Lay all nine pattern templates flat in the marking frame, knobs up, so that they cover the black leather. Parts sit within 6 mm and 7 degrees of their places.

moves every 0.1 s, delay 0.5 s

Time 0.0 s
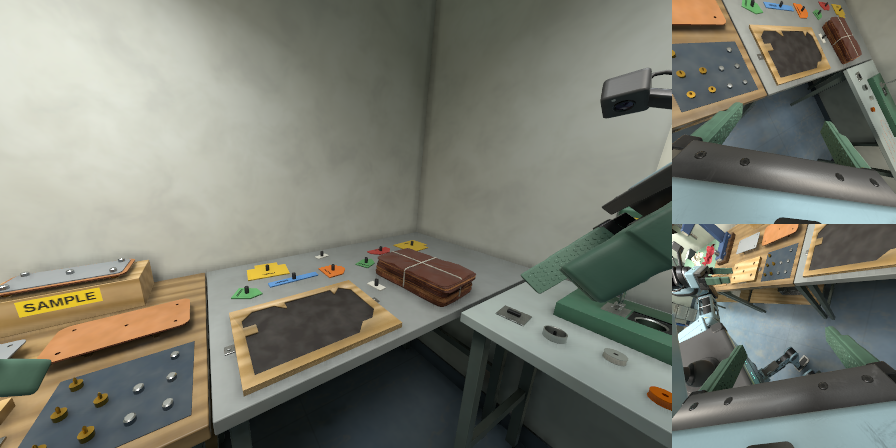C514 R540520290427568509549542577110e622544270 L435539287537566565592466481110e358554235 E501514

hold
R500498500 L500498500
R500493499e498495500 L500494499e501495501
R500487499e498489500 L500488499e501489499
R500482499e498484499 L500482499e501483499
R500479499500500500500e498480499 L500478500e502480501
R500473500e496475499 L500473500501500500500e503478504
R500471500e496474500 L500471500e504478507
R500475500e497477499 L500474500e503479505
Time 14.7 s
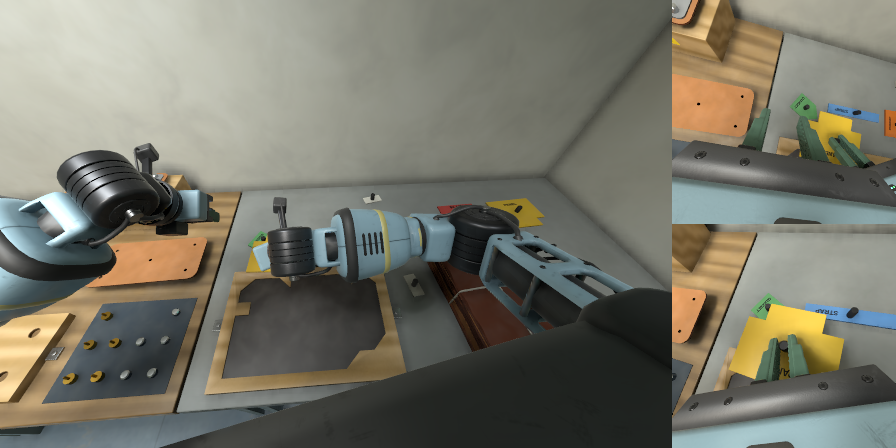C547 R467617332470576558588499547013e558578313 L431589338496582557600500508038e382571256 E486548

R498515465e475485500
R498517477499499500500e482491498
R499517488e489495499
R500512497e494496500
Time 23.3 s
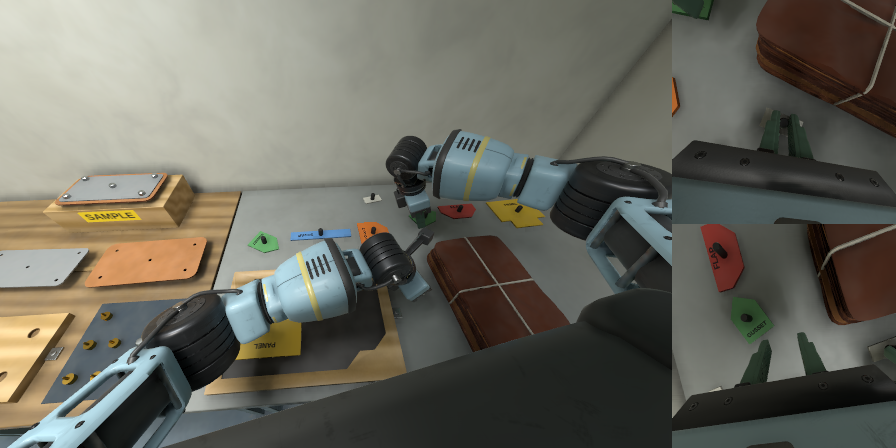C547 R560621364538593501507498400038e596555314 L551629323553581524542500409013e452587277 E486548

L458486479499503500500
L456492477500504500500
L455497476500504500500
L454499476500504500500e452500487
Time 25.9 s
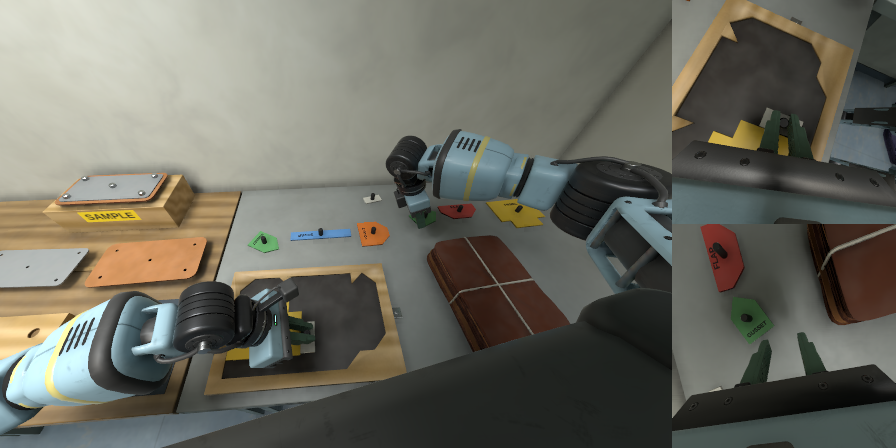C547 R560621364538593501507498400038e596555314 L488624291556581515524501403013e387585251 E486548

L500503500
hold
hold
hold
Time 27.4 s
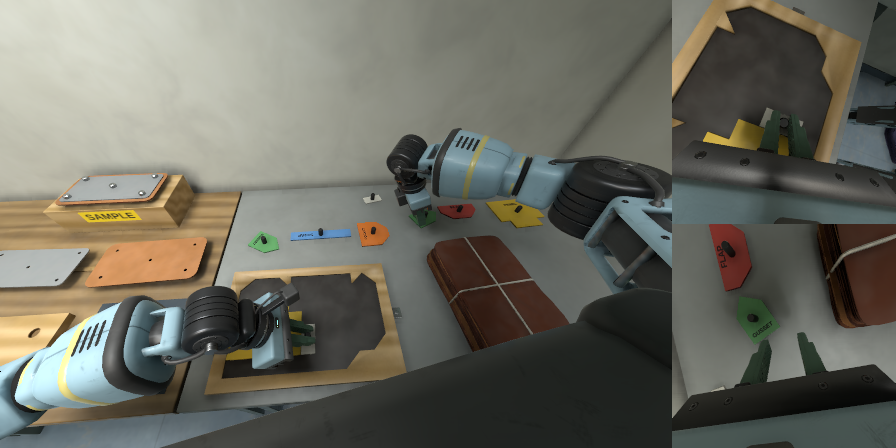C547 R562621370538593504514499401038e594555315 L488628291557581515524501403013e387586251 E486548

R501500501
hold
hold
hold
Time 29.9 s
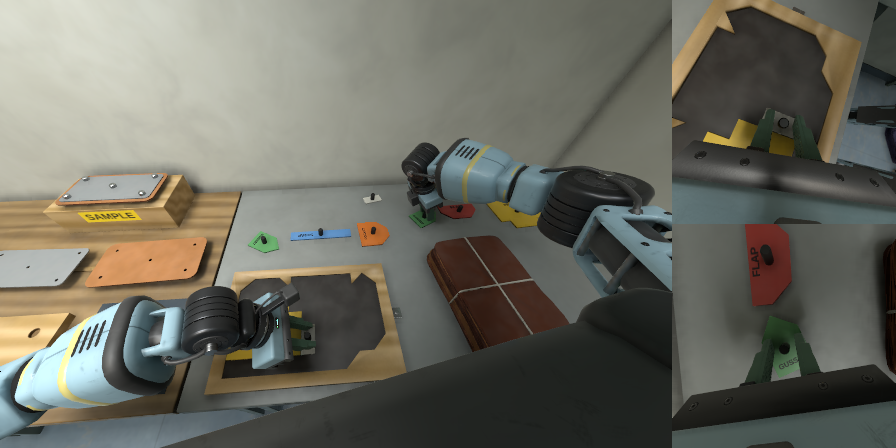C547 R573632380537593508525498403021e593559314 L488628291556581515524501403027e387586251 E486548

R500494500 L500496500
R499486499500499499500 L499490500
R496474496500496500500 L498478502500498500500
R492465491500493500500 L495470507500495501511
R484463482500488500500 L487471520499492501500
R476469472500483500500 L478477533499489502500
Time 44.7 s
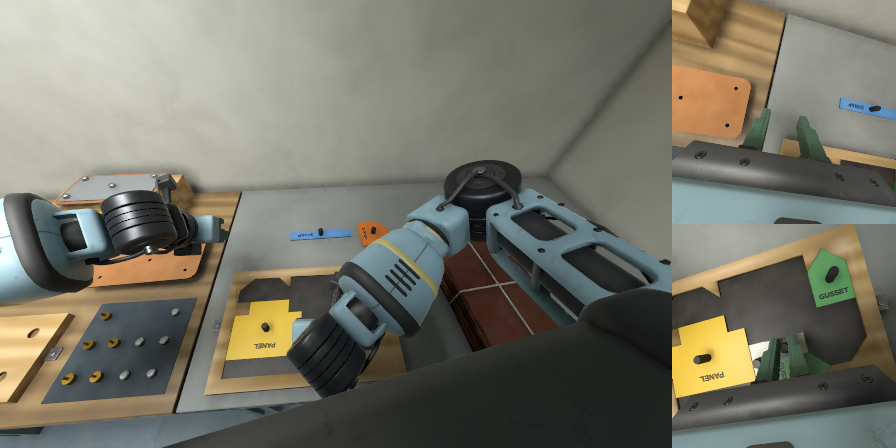C547 R498625296500589547600499503013e556560319 L431604338496582557600500507038e376546256 E486548

R500505500
R499504500
R499503500
R500503500
hold
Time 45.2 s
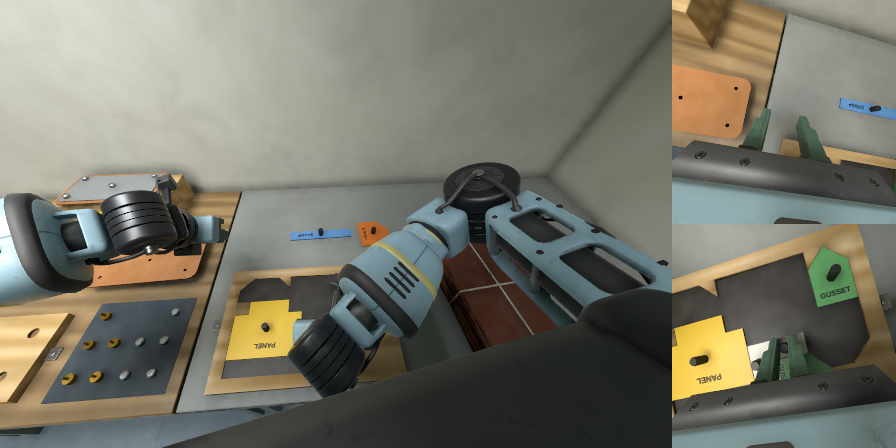C547 R498627296500588547600499503013e556561318 L431604338496582557600500507038e376547256 E486548

R500501500
R500501500500500500500
hold
R500501500500500500514
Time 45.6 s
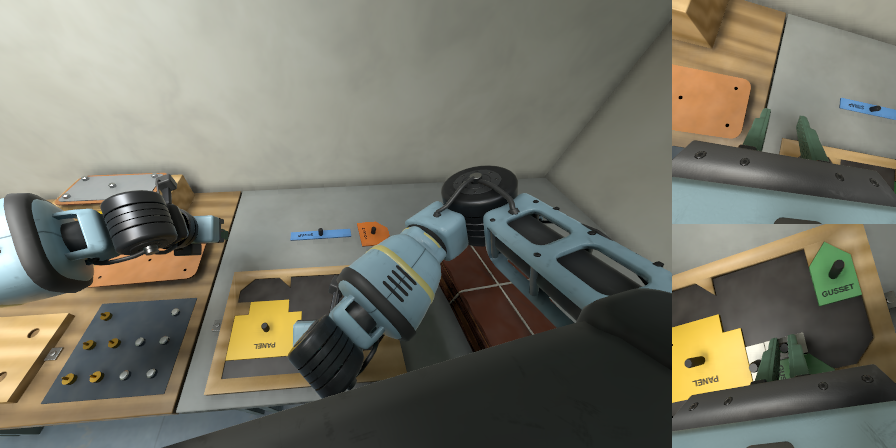C547 R498629296500588547600499503013e556562318 L431604338496582557600500507038e376547256 E486548

hold
hold
hold
R500499500 L501500500
R500494500 L506500501501500500500
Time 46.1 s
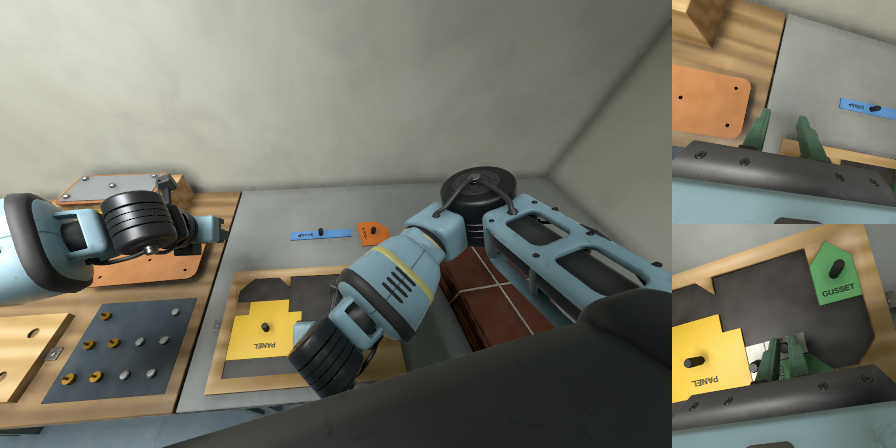C547 R498629297500588547600499503013e555562318 L431604338496582557600500507038e376547257 E486548

R501486500 L513501503501501500500
R503473501 L525501505501503500500
R507463504500501500511e508476505 L536501508501504500500
R519462511e525471506 L546502510501504500500
R533468519500501500500e544473504 L552502511502505500500
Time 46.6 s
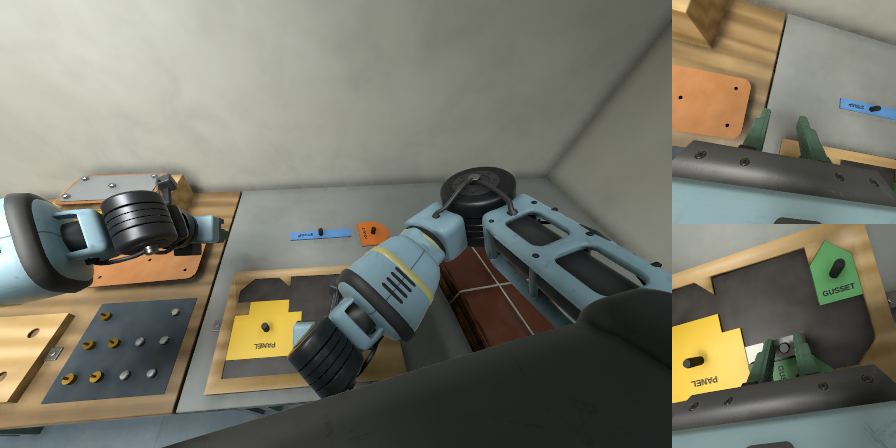C547 R498629296500588547600499503027e555562318 L431604338496582557600500507038e376547257 E486548

R543479524500501500500e558479499 L554502511502505500500
R547487526e566483493 L554503511502505500500
R548494527500501500500e568487485 L553502511502506500500
R549498527500502500500e569492478 L553502511502506500500
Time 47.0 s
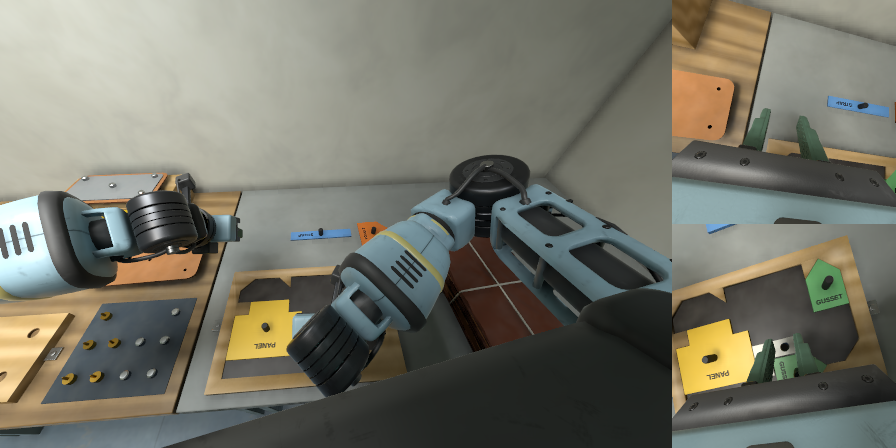C547 R499619297500588547600499502033e557556320 L441604340498581558600500504038e381548263 E486548

R548500527e566493472 L553501511502506500500
R549500528e563495465 L554502510502506499500
R549499528501501500500e558495461 L553502511502505499500
R550500527e553496457 L554503511502505500500
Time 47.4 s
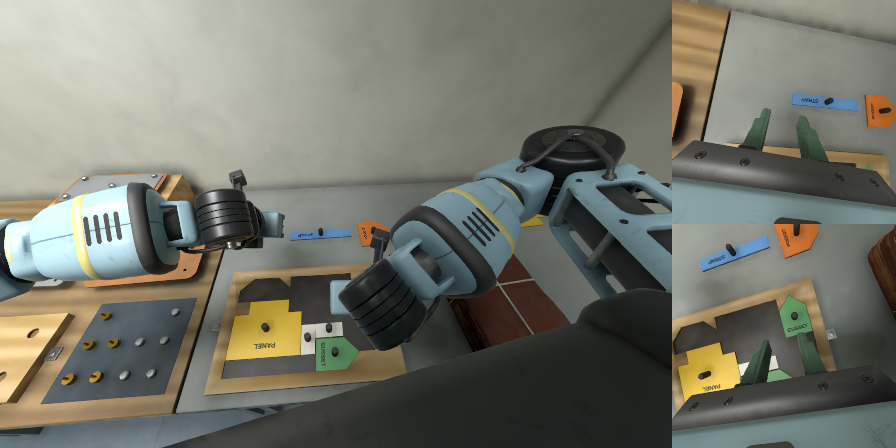C547 R518608308500588547600499501038e588545317 L467605345503580560600500495038e400551278 E486548

R549500527501501500500 L554503511502506500500
R549499528500502500500 L553503510502506499500
R549499528 L550509510502505499500
R549499528501501500500 L547514509502505499500e546508501
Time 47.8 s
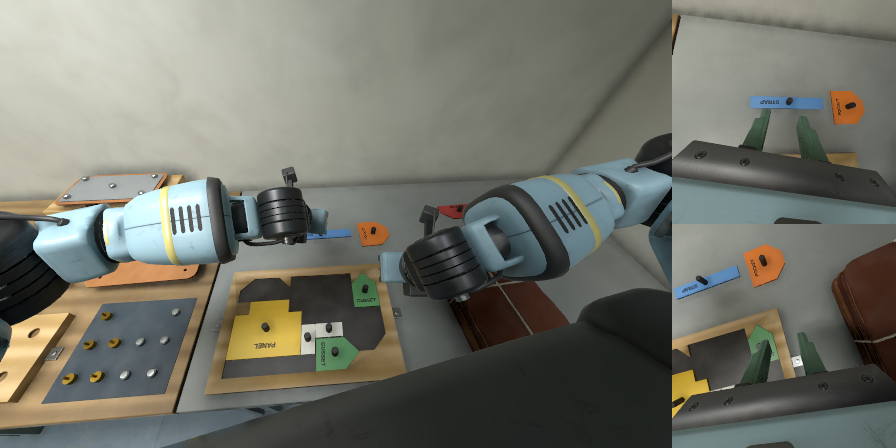C547 R539608320501588547600499499038e616543303 L490606350509578562599500487038e418553286 E486548

R548500527501501500500 L535520507501504500500
R549500527 L523523504501504500500
R549500527500501499500 L510520502
R549500528500502499500 L503513501
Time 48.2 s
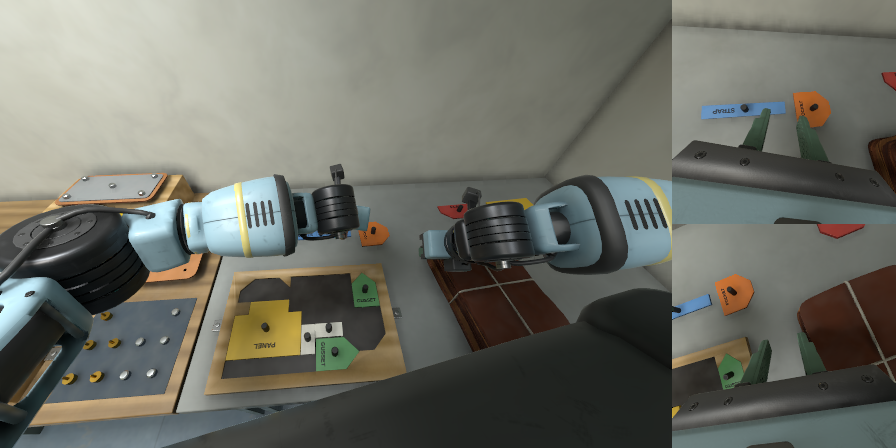C547 R558608330502588547600499497038e630542289 L510607354513577563598500480038e433555289 E486548

R549500528 L500506501
R549500528501501500500 L500503500
R549499527501501500500
R548499527
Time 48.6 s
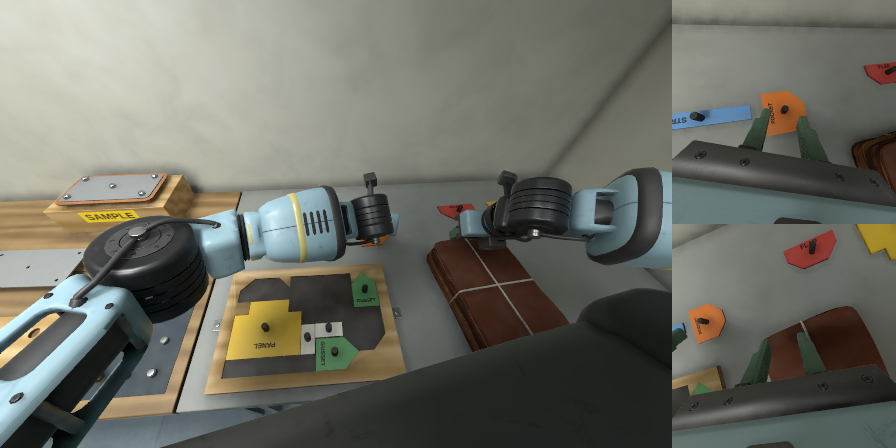C547 R579608342502588547600500496038e640544274 L526615358517576563596500474038e449559288 E486548

R548500527500501499500
R549500527500502499500
R549500528
R549502527501501500500
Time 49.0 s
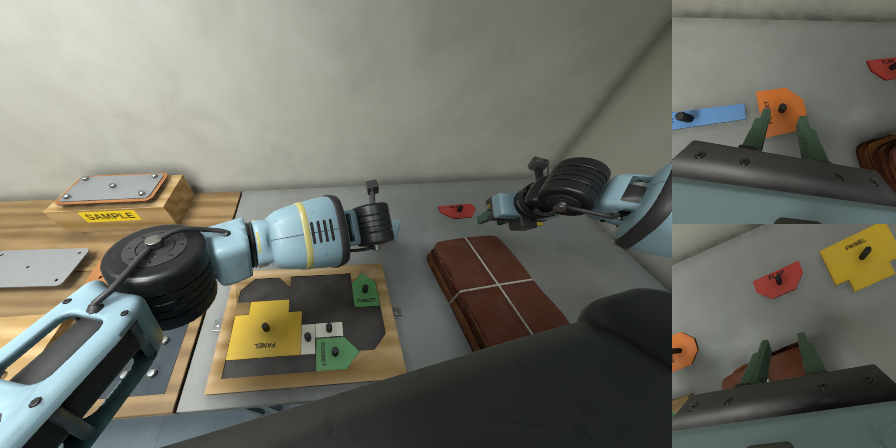C547 R603608355503588547600500494038e643544267 L527619358518575563596500473038e450562287 E486548

R548507526500501500500e492498520
R544513525500501499500e488498525
R533520520501501499500
R521526511
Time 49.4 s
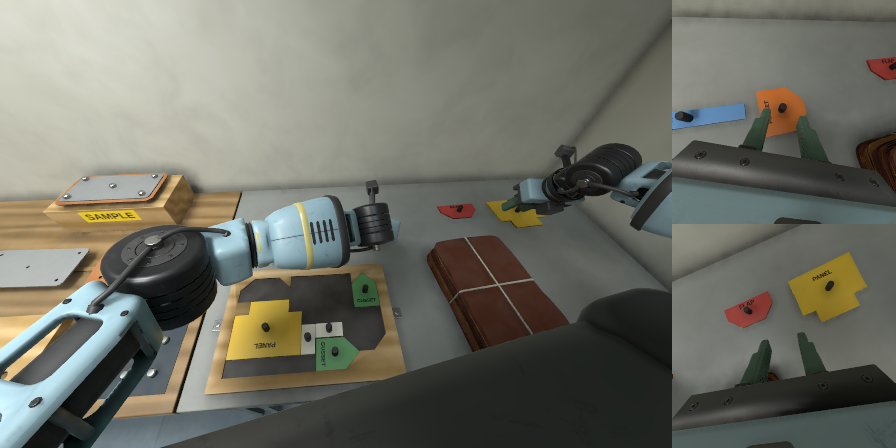C547 R624608367504588547600499492038e642544270 L527619358518575563596500473038e450562287 E486548

R510522505500501500500
R503515502
R500508500
hold
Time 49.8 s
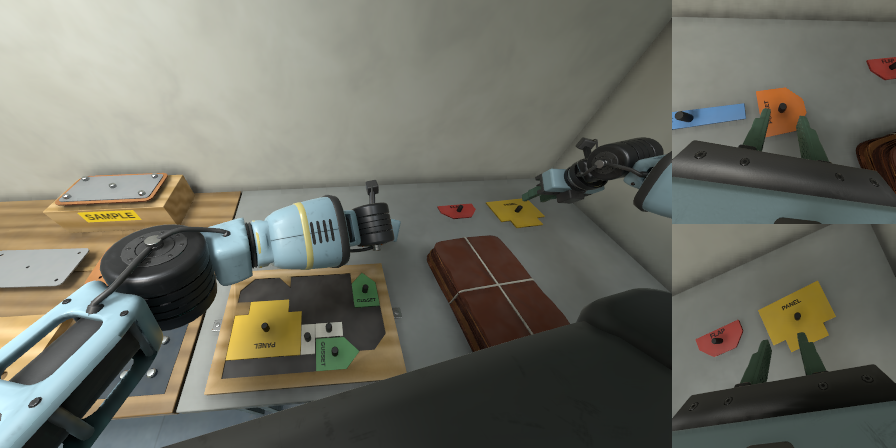C547 R644612378504588547600500491038e637544279 L527619358518575563596500473038e450562287 E486548

hold
hold
L501503503
L501506506
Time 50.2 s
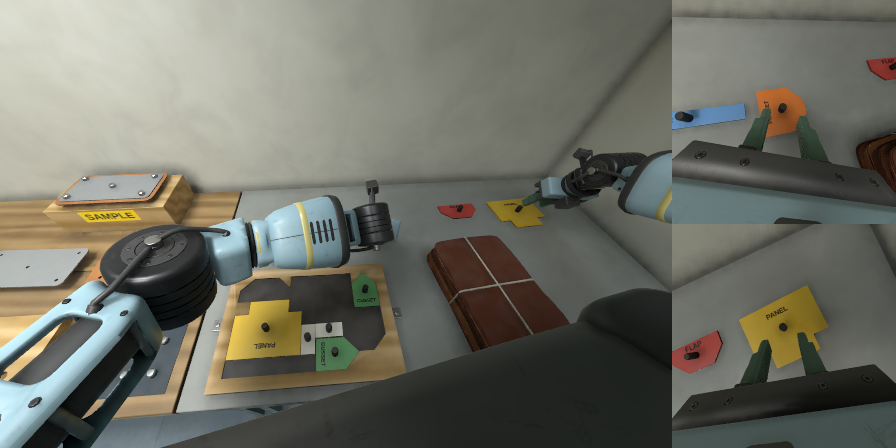C547 R648620380505588547600500490038e635546282 L527619358518575563596500473038e450562287 E486548

L502512510
L503516514501500499500
L503513511
L501506505
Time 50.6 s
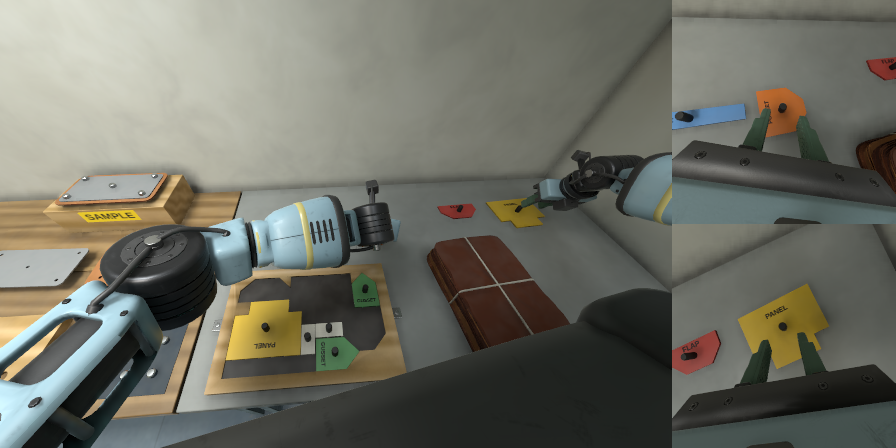C547 R648621380505588547600500490038e635546282 L527619358518575563596500473038e451562287 E486548

hold
hold
hold
hold
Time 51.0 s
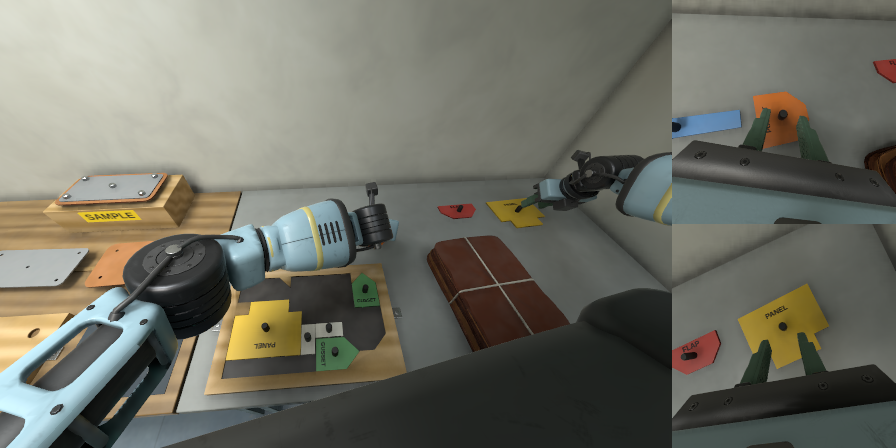C547 R648621380505588547600500490038e635546282 L528624363519575564596499473038e455564286 E486548

L500500500500500500462
hold
hold
hold
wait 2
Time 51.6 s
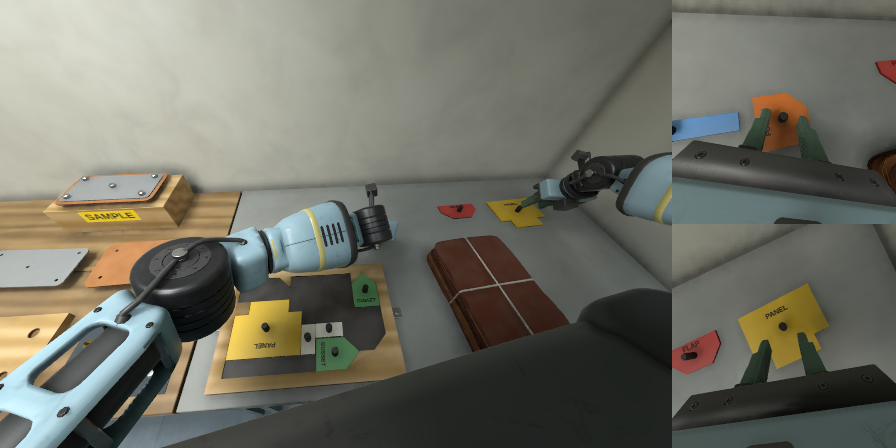C547 R648621380505588547600500490038e635546282 L528625363519575564596499473038e456565286 E486548

hold
hold
L500500500500500500527
hold
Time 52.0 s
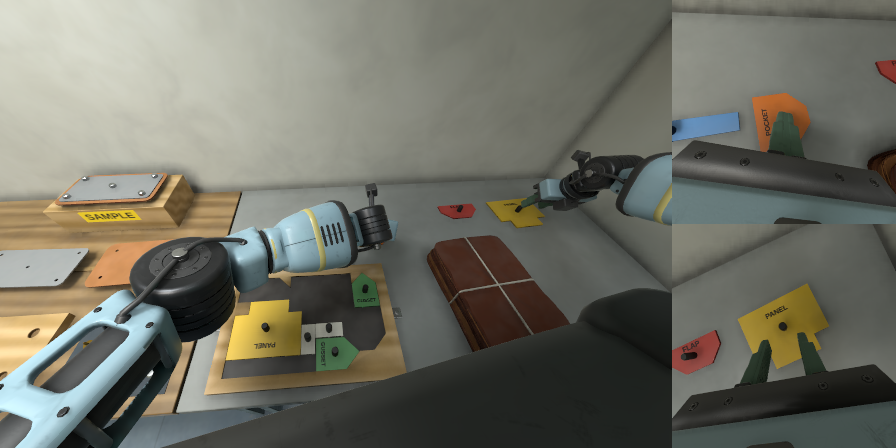C547 R648621380505588547600500490038e635546282 L528625363519575564596499473000e456565286 E486548

hold
hold
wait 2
L501497500
L501492500
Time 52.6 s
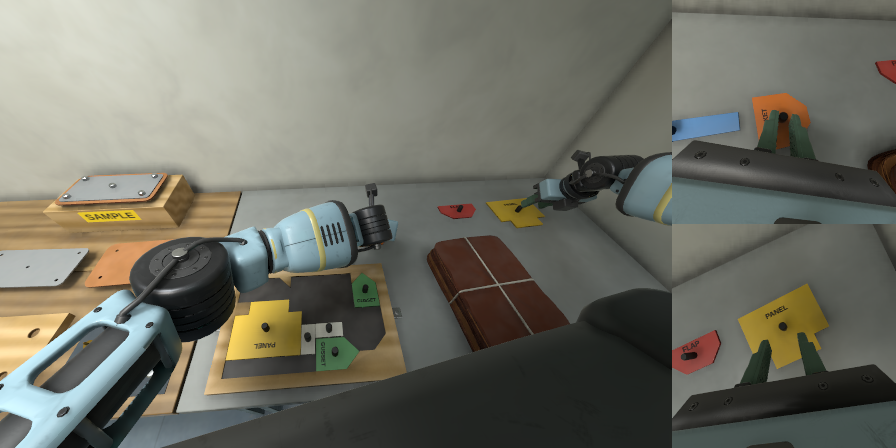C547 R647621380505588547600500490038e635546282 L528625363519575564596499473023e456565286 E486548

L500484499
L498474498
L497473492500500500511
L495483483
L494494480
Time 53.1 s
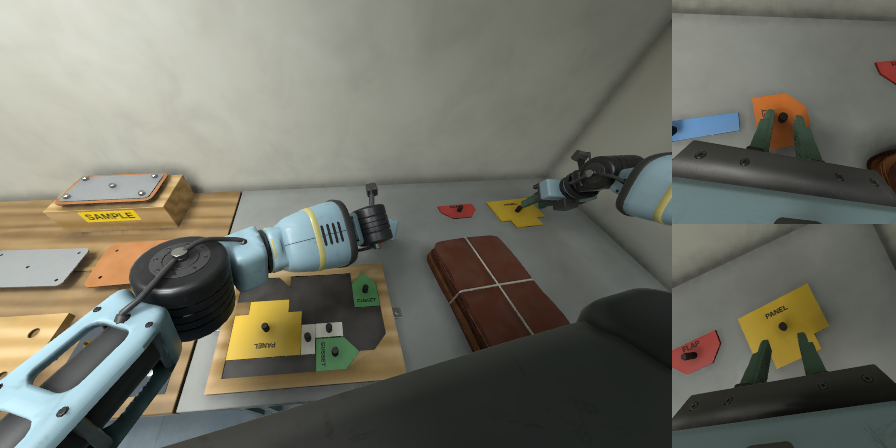C547 R648621380505588547600500490038e635546282 L528624363519575564596499473027e456565286 E486548

L495501486
L498503493
L500503497
hold
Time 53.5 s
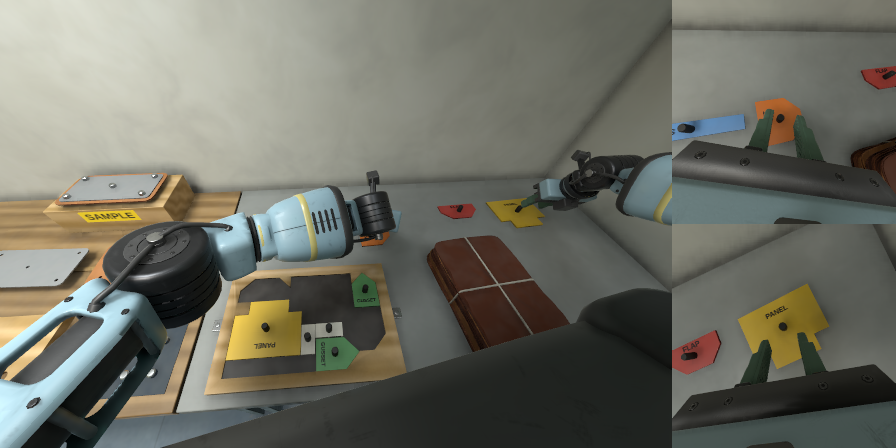C547 R647621380505588547600500490038e635546282 L527615361519575564596499473036e452560288 E486548

hold
hold
hold
L501504504
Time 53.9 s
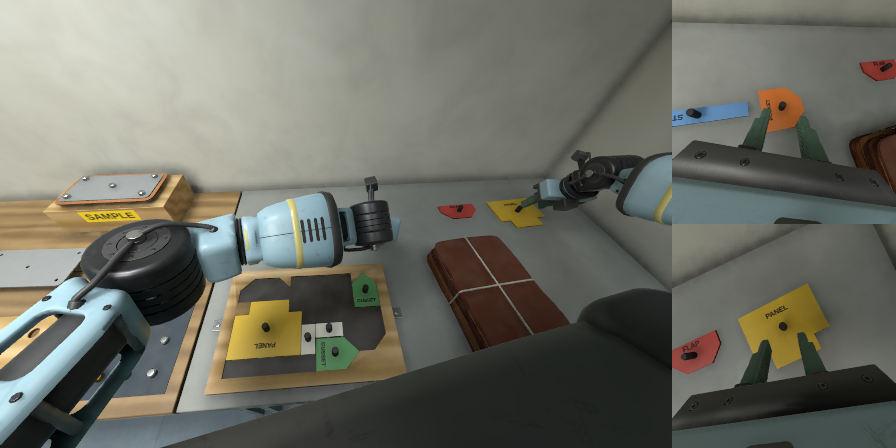C547 R648621380505588547600500490038e635546282 L526614355519575564596499473038e447560288 E486548

L502509508
L504517514
L506523519
L505524518500500501500
L503515509
L501504502500500500500
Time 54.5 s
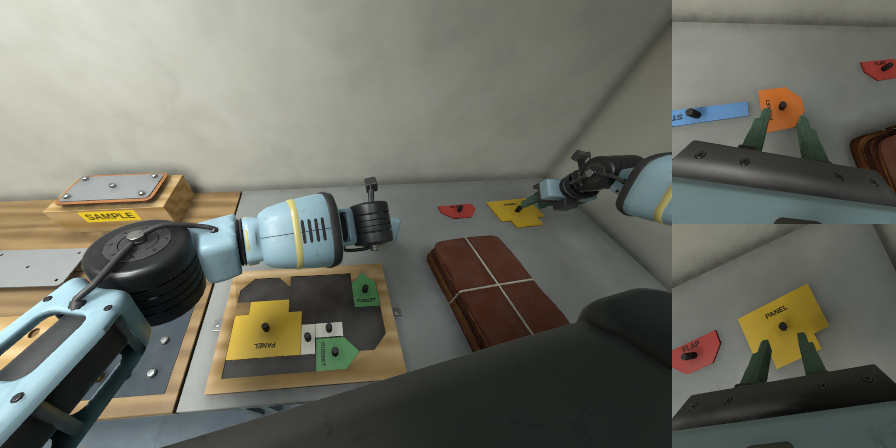C547 R648621380505588547600500490038e635546282 L526616356519575564596499473038e448561288 E486548

hold
hold
hold
L500500500500500500462
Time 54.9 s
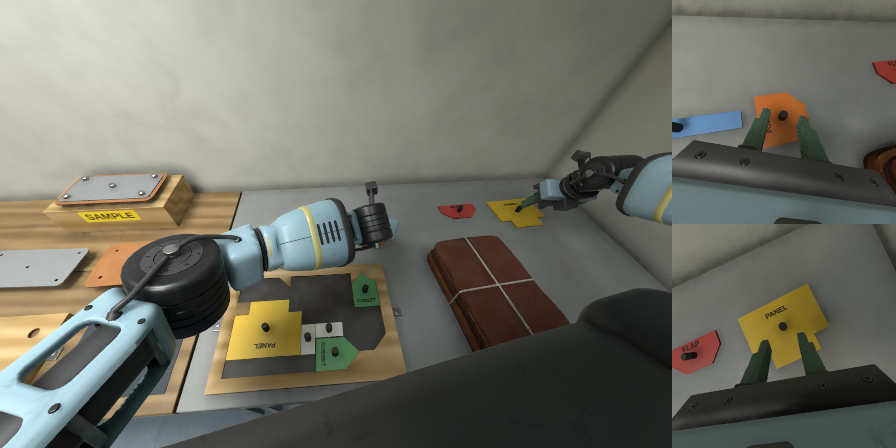C547 R648621380505588547600500490038e635546282 L528624363518575564596500473038e455565286 E486548

hold
hold
hold
hold
